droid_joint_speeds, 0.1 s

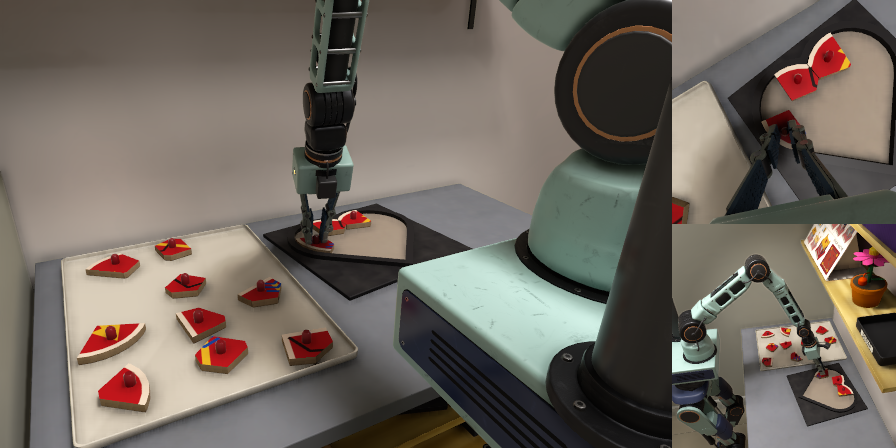R joints -11 50 -11 105 15 7 6, 597 -5 826, 33 -9 -94, -25 -97 0, 17. Torso joints 409. Base. Camera -178 370 1227, 80 -43 -41, -47 -88 2

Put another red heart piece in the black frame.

[0.00, 0.00, 0.00, 0.00, 0.00, 0.00, 0.00, 0.83, 0.000, 0.000, 0.000, 0.00]
